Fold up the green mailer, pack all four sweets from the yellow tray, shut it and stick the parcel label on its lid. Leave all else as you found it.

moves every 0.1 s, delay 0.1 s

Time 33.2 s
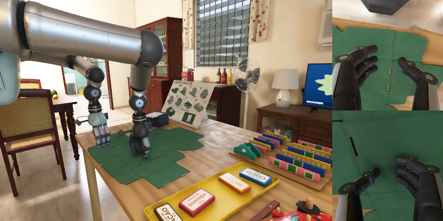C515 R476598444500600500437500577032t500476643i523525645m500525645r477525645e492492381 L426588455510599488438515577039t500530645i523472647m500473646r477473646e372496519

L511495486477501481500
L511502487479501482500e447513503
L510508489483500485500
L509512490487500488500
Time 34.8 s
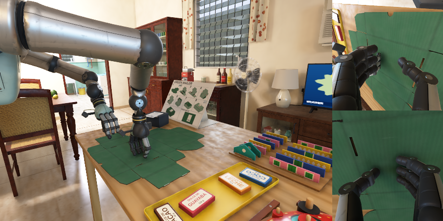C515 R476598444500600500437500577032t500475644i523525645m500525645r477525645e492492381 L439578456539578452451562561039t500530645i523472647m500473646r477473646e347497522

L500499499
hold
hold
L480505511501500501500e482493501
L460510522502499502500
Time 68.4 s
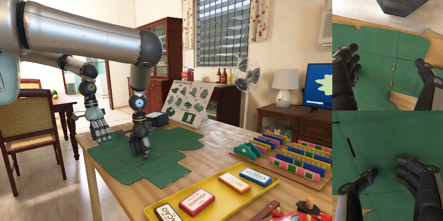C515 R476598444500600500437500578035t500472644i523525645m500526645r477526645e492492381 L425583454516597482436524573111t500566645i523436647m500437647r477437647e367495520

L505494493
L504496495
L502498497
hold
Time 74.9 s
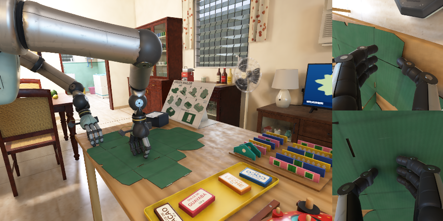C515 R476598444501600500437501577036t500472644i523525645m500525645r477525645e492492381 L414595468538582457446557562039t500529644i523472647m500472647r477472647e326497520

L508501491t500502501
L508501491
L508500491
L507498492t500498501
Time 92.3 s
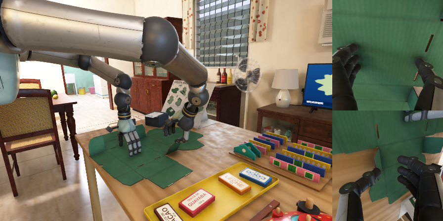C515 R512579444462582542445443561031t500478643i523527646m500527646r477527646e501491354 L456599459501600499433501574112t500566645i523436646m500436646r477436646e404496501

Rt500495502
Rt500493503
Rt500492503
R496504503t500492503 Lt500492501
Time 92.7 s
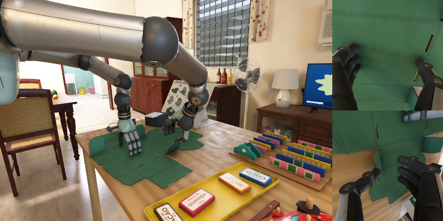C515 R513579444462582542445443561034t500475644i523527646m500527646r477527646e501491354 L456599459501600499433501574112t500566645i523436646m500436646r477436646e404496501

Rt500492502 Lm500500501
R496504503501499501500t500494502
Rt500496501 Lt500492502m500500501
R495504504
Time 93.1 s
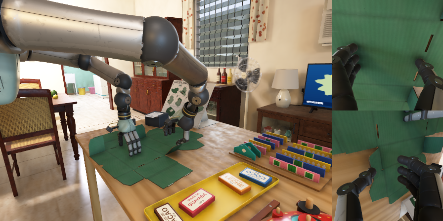C515 R513579443462583542445444561044t500466646i523527646m500527646r477527646e501491354 L456599459501600499433501574112t500566644i523435646m500436647r477436646e404496501

R500500501500500500500t500501500 L500500501500500500500
Rt500504500 Li500498500
Rt500505499 Lt500494502i500501500
Li500502500
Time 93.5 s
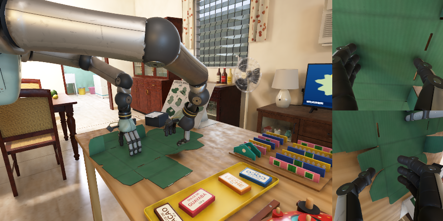C515 R513580444462583541445444561042t500467646i523527646m500527646r477527646e501491354 L456598459500600499433501574109t500563646i523434646m500435647r477436647e404496501

Rt500503499 Lt500497501m500501499
L498505498
L496511497t500498500i500501500
R497500501 L495514497t500498500
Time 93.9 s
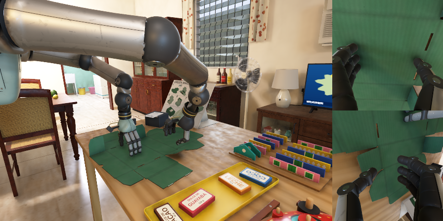C515 R513579444462583542445444561040t500470645i523527646m500527646r477527646e501490354 L456598459501600500433500575109t500564645i523436646m500437646r477436647e404496501

R495502502501500501500 L494514497500500500500t500498500m500499500
R495502502 Lt500498501
Li500500501m500498501
Lt500499501
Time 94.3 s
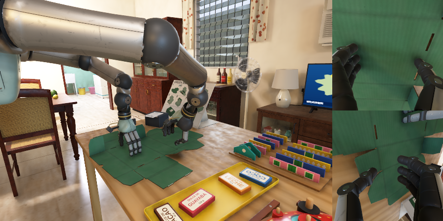C515 R511580444462582543445443561040t500470645i523527646m500527646r477527646e501491354 L456599459501600500433501575109t500564645i523436646m500437646r477436647e404496501

hold
Lt500499501
R506502493498500498500 Lm500497500
R517505481493500493500 Lt500500501i500499501
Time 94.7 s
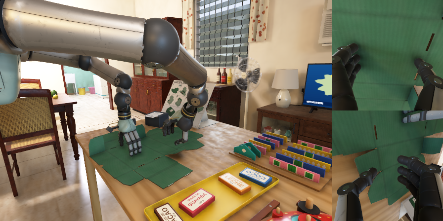C515 R512580443462583542444444561040t500470645i523527646m500527646r477527646e501491353 L456598459502600500433501575109t500564645i523437647m500438647r477436647e404496501

R521515477490500491500 Lm500496500
R516528483491500492500
R507534492493500494500 Lt500500501
R499528501495500495500 Li500498500m500501500
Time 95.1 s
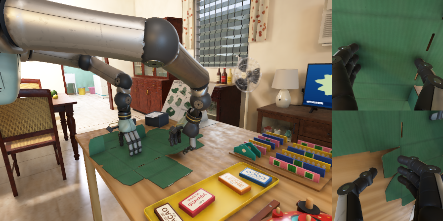C515 R520591435472591531439458568040t500470645i523527646m500527646r477527646e500492357 L457598459501600499433501575113t500565645i523437647m500434647r477436647e404496501

R493518507496500495500 Lm500502500
R490509510495500494500 Li500497500
R488502512491500492500 Lt500501500
R485501515486500488500
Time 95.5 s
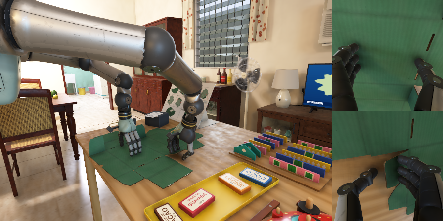C515 R516596439480596522436470571039t500471645i523527646m500527646r477527646e499493364 L457598459501600500433501575112t500565646i523437647m500436647r477436647e404496501

R485498516484500485500 Li500496500
R485493515484500484500
R486490514487500487500
R486488515491500491500 Li500495500
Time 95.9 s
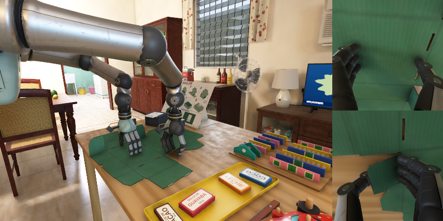C515 R511594445500600500433500574039t500470645i523527646m500527646r477527646e493490381 L457598459501600499433501575112t500565645i523437647m500436647r477436647e404496501

R486487515497500497500e489492523
R486487514504500504500e500493505 Lt500501499
R486488513511500511500 Li500495500
R487487512516500516500 Lt500502499
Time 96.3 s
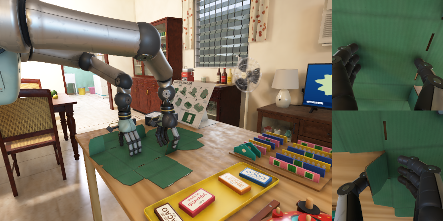C515 R505589452496600505433494574040t500470645i523527646m500527646r477527646e492487383 L456598459501600499433501575111t500564645i523436647m500435647r477436647e404496501

R487489512520500519500
R487492514522500520500
R487498513521500520500
R488504512518500517500t500502499 Lt500503500i500495499
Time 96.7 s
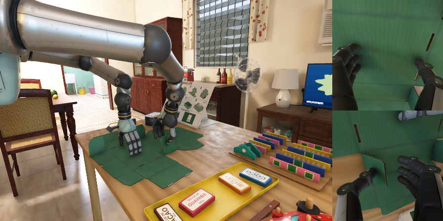C515 R499586458470589534440455566040t500469645i523527646m500527646r477527646e498493368 L457598459501600499433502575112t500565644i523436647m500435647r477436647e404496501

R490510510515500513500
R491514509511500509500
R493513506506500506500 Lt500502501
R495509504t500501500
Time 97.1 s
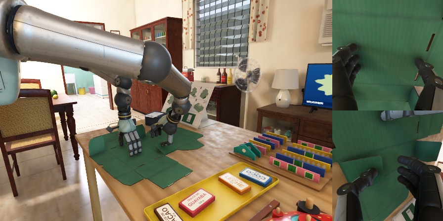C515 R495590462457577547448436557039t500471644i523527646m500527646r477527646e496502365 L457599459501600499434501575113t500566644i523435646m500436647r477436647e404496501

R497506502 Lm500501500
Rt500500501
R499494498
R498481494 Li500497500
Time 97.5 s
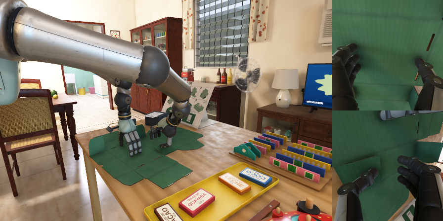C515 R495591462457577548448436557038t500472645i523527646m500527646r477527646e496503365 L457598459501600500434501575112t500566645i523435646m500436646r477436647e404496501

R494470484t500499501
R487466471498500498500e512482461 L494514499500499500500
R487473471t500499500e510482467
R493487486499500499500e504491486 Li500497500
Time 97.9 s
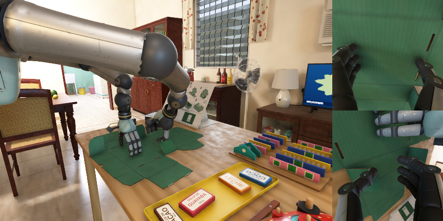C515 R491578453459578547447438558039t500471645i523527646m500527646r477527646e501496350 L457598458501600500434501575113t500566645i523435646m500436646r477436647e404496501

hold
Li500498500
hold
Lt500499500
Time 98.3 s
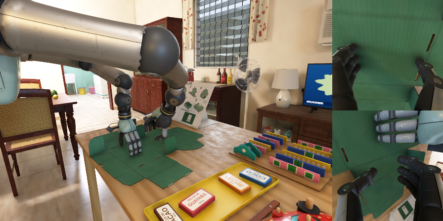C515 R490578452459579546447438558039t500470645i523527646m500527646r477527646e501496350 L457599458501600499433501575113t500567645i523435646m500436646r477436647e404496500

hold
hold
R499500500
R501500496
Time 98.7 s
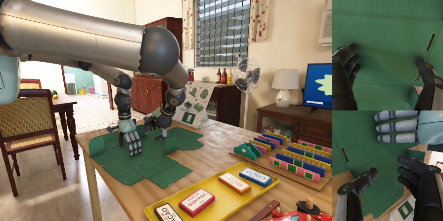C515 R490578452459579546447438558039t500470645i523527646m500527646r477527646e501496350 L457599458501600499433501575113t500567645i523435646m500436646r477436647e404496501

R507498477499500499500 Li500499500
R514496456498500499500
R517496446498500499500
R518498446498500499500
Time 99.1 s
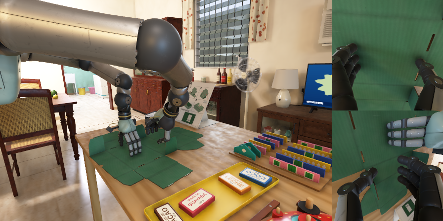C515 R495576436460580545446440560039t500470645i523527646m500527646r477527646e501493336 L457599458501600500433501575113t500567644i523435646m500436646r477436646e404496501

R521502448 Lt500498501i500500501
R524507450 Lm500501501
R526512453501499501500e496496476
R528514454501500502500e495497480
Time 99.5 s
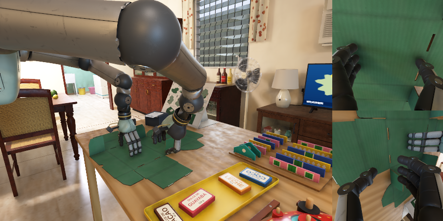C515 R505579414460580544446440559039t500470645i523527646m500527646r477527646e499491321 L457599458501600499433501575113t500567644i523435646m500436647r477436647e404496501

R526515460502500502500e497500487 Lm500502501
R520516468502500502500
R513519480503500503500 Lt500497502i500500501
R505522492503500503500
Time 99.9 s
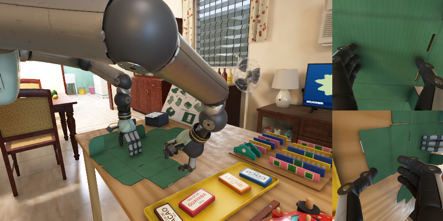C515 R514587399457577548449436557039t500470645i523527646m500527646r477527646e498493317 L457599458501600499433501575113t500567644i523435647m500436647r477436647e404496501

R500519500502500502500 Li500501501
R498515502
R497510502 Lt500496501
R497507503
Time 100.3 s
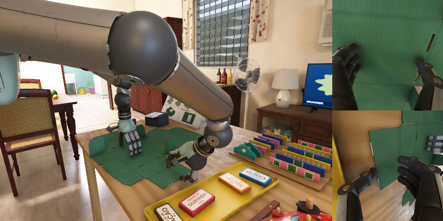C515 R514594399456575549450434556039t500470645i523527646m500527646r477527646e498497319 L457598458501600499433501575113t500567645i523435647m500436647r477436647e404496501

R496503505 Lm500501500
R495501505
R494501506
R494501506 Lt500496501
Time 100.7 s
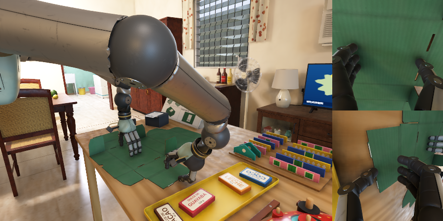C515 R513594401456575549450434556038t500472645i523527646m500527646r477527646e498497320 L457599458501600499433501575113t500566645i523435647m500436647r477436647e404496501

R495500505 Lm500502500
R495500505t500498500 Lt500495501i500502500
hold
Rt500499501
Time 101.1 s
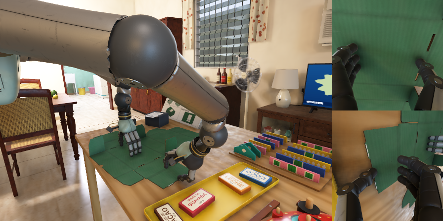C515 R513594401457576549450435556040t500469644i523527646m500527646r477527646e498497320 L457599458501600499433501575113t500567644i523435646m500436646r477436646e404496501

Rt500500501 Li500502501
Lt500494502
hold
R496500504t500501501 Lm500501501
R496498504 Li500503502
R496497504
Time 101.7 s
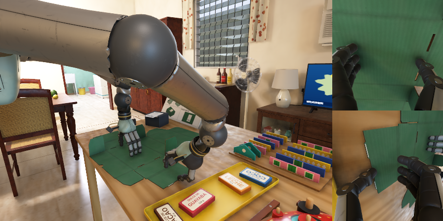C515 R512594402457576549449435557041t500469645i523527646m500527646r477527646e498497320 L457599458501600500433501575113t500567645i523435646m500436646r477436646e404496501

R496497504t500503500 Lt500493502
R496495503
R496494503t500506499 Lm500502501
R496493504t500507499 Li500504501
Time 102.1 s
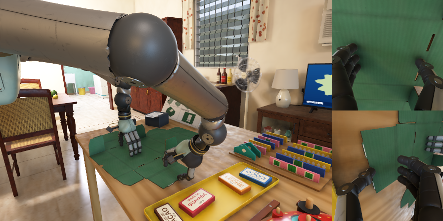C515 R512592402457576549449435556044t500466646i523527646m500527646r477527646e498496319 L457599459501600499433501575113t500566645i523435646m500436646r477436646e404496501

R496492504t500508499
R495490505t500509499
R494489505t500510498 Li500504502
R493489507500500499500 Li500505502
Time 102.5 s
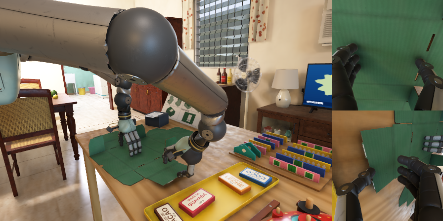C515 R512589402457576549449435557044t500466646i523527646m500527646r477527646e498495317 L457599458501600499433501575113t500566645i523435646m500436647r477436647e404496501

R492489508498499498500t500511498 Lt500492502
R491489510496499497500t500511498
R490491511494500496500t500512498 Lt500492503
R489491511494500494500
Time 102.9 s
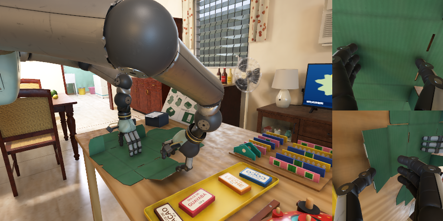C515 R510584404461581544446441560042t500468645i523527646m500527646r477527646e498492317 L457599458501600499433501575113t500566645i523435647m500436647r477436647e404496501

R488492512493499493500t500512498
R488494512493499494500 Li500505502
R488495513494500495500t500511498 L494514499
R489496512497500497500 Lt500491502i500506502
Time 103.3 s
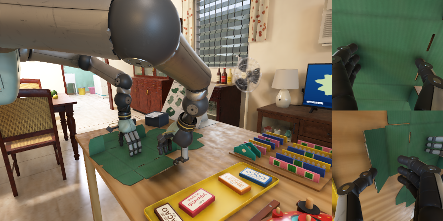C515 R508581407470589534440455566039t500471645i523527646m500527646r477527646e500488320 L457598458501600500433501575112t500566645i523435647m500436647r477436647e404496501

R490498510499499499500
R492500507
Rt500506499 Lt500491501
R496504504t500504500
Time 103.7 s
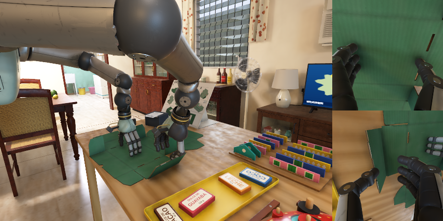C515 R506579409473591531439459568034t500476643i523527646m500527646r477527646e500488322 L457598458501600500433501575112t500566645i523435647m500436647r477436647e404496501

Rt500501500 Li500507501
Rt500499501
R497502503t500498501
R501494498503500503500t500497502
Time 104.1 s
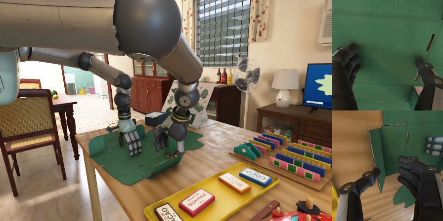C515 R506579409473591531439459568033t500476643i523527646m500527646r477527646e500488322 L456599459501600500433501575113t500566645i523435646m500436647r477436647e404496501

R502486491505500505500t500497502e497492485
R485485478507500506500t500496501 Li500508502
R461490468507500506500
R450499468507500506500t500497500
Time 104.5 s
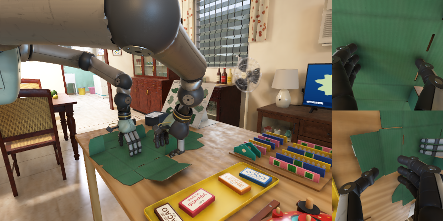C515 R501574403466586538442450564037t500473645i523527646m500527646r477527646e496486308 L456599459501600500433501575113t500566644i523435646m500435646r477436646e404496501

R452506477507500506500 Li500509502
R460519493505500506500 Lm500503501
R468531505505500506500 Lt500490503
R482534508507500507500
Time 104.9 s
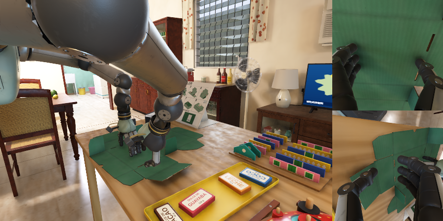C515 R482580396460580545447440559039t500471645i523527646m500527646r477527646e491491299 L456599459501600500433501575113t500566644i523435646m500436646r477436647e404496501

R493531503508500507500 Li500510503
R498523500506500505500
R498516501
R498510503 Lm500503501
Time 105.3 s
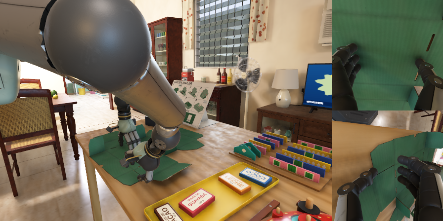C515 R478591397453571552452430553039t500470645i523527646m500527646r477527646e490497301 L457599458501600500433501575113t500566645i523435646m500436647r477436647e404496501

R497508503
R496503505e503500506
R494501506 Li500510502
R494500506
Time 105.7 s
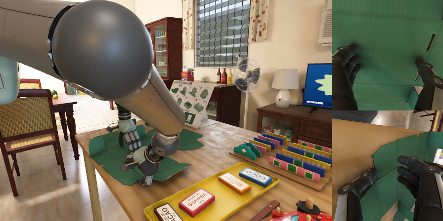C515 R477594399453572552452430553038t500471645i523527646m500527646r477527646e491497303 L457599458501600499433501575113t500566645i523435647m500436647r477436647e404496501

R494500506 Lt500489502
R494501506
R493501506
hold
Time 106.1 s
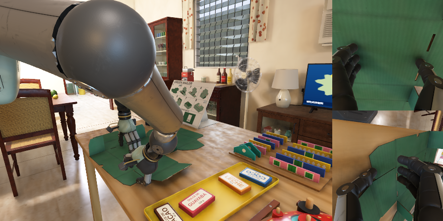C515 R477594399454572552452431554040t500469644i523527646m500527646r477527646e491497303 L457599458501600499433501575113t500567645i523436646m500436647r477436647e404496501

Lt500488503i500510503m500502501
hold
Rt500503501
Lt500487503
R496500504t500504501
R497499503 Lt500487502i500511502
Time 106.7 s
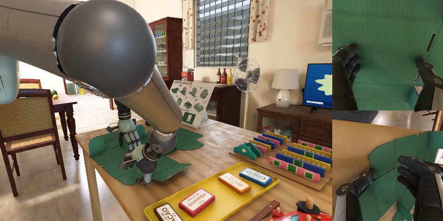C515 R477593400455573551451431554041t500468645i523527646m500527646r477527646e491497303 L457598458501600499433501575112t500566645i523435647m500436647r477436647e404496501

R497497503
R497496504t500505500
R497495504
R497493504t500507499
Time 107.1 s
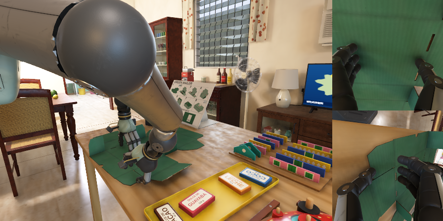C515 R476592400454572551452431554043t500467646i523527646m500527646r477527646e491497302 L456599459501600499433501575113t500566645i523435646m500436647r477436647e404496501

R496492504t500508499 Li500512503
R496492504t500509498
R495491505
R495490506t500510498
